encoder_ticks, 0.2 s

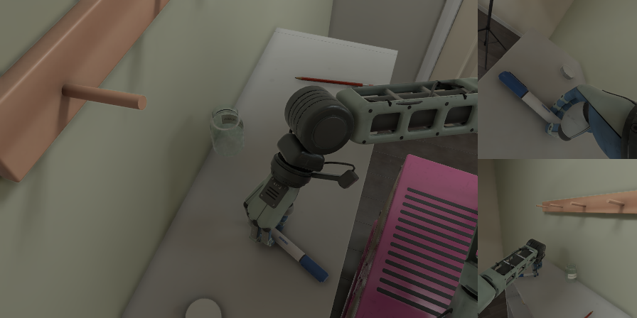R joints 0 -48 -55 111 -17 68 -35, 271 -458 13, 0 -1 -100, 95 -32 0, 14, tips 13 24 105, 20 51 105, 5 51 105, -8 34 55, -18 33 50. Camera 560 -339 648, -51 -30 -80, -44 89 -5
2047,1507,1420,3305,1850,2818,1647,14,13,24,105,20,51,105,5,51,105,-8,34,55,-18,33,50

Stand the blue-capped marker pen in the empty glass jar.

2047,1506,1420,3303,1850,2819,1646,1,14,39,101,19,46,104,5,47,103,-8,34,53,-17,33,48
